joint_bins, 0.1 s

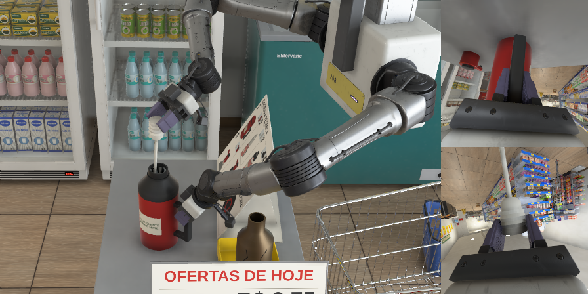R joints 103 26 -113 109 32 -55 93, 610 -31 397, 81 27 -52, -33 95 -1, 41. L joints 83 22 -124 91 -132 26 -129, 555 37 124, 37 -42 -83, 76 65 0, 22. Torso joints 469. Base. Camera 959 1407 1281, -29 -79 -54, -95 32 4

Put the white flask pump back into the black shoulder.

118 127 126 125 117 128 132 85 128 128 128 128 128 128 128 0 128 128 128 128
